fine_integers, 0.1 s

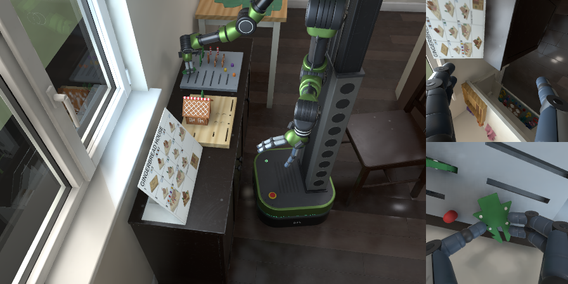R 606 -389 844, 0 4 -100, -20 98 3, 30, tips 0 -24 129, 12 23 130, -12 24 131. L 250 448 1058, 68 10 -73, -74 8 -67, 126, tips 0 75 145, 12 -74 147, -12 -74 147. Base. Camera 468 1298 2161, 1 -65 -76, -100 4 -5
60602,-38942,84436,-3161,31215,548,3024,0,-2388,12885,1152,2320,13003,-1151,2371,13108,24975,44835,105814,-17052,17881,-5660,12610,0,7514,14546,1152,-7405,14655,-1151,-7405,14655,0,0,0

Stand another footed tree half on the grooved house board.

60511,-38872,84436,-2958,31225,487,1555,0,-2144,12801,1152,2118,12979,-1151,2068,13025,24958,44850,105813,-17045,17883,-5644,12610,0,7520,14542,1152,-7410,14652,-1151,-7410,14652,1,15,1
